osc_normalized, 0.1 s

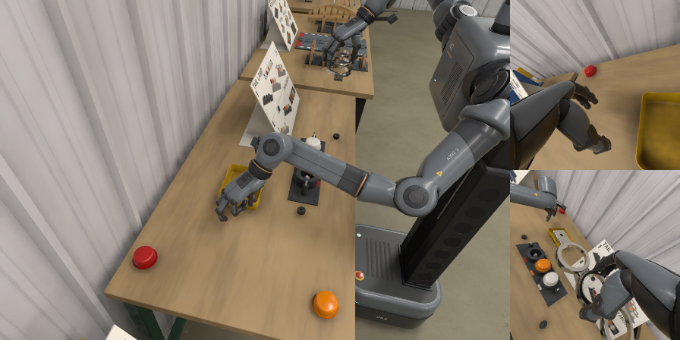R 431 -116 329, 0 1 -100, 91 42 0, 70, tips 17 5 124, 28 91 125, 6 91 124, -14 43 56. L 651 403 82, 0 0 -100, -71 -71 0, 72, tips 17 -3 124, 28 -90 125, 6 -91 124, -13 -40 67. Base. Camera 487 961 767, 15 -72 -68, -97 -23 3

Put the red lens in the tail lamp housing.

[0.000, 0.000, 0.000, 0.000, 0.000, 0.000, -0.15, 0.000, 0.000, 0.000, 0.000, 0.000, 0.000, 0.000, 0.000, 0.000, 0.000, 0.000, 0.000, -0.016, 0.146, -0.003, 0.000, 0.000, 0.000, -0.50, 0.000, 0.000, 0.000, 0.000, 0.000, 0.000, 0.000, 0.000, 0.000, 0.000, 0.000, 0.000, 0.000, 0.000, 0.000]
